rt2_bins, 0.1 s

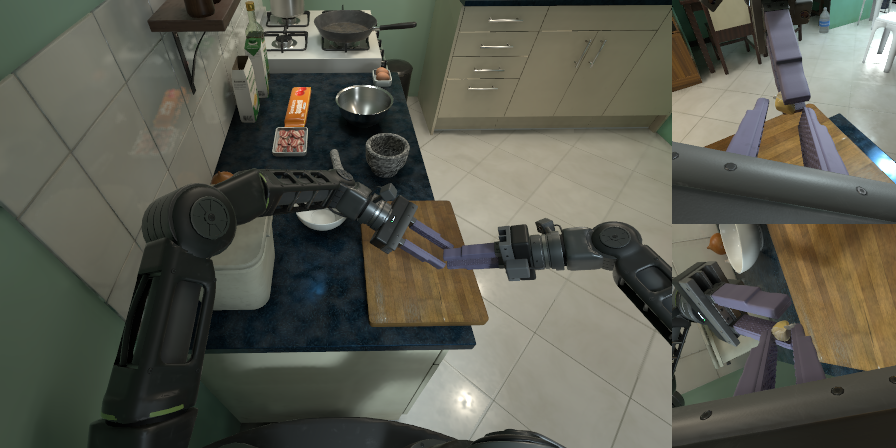R 451 -246 130, 25 85 -47, -12 -46 -88, 18. L 469 -232 120, -41 -84 -36, -81 51 -29, 33. Camera 51 -3 706, 66 -1 -76, -2 -100 0

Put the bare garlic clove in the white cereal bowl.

0 128 128 128 128 128 128 231 128 128 128 128 128 128 192
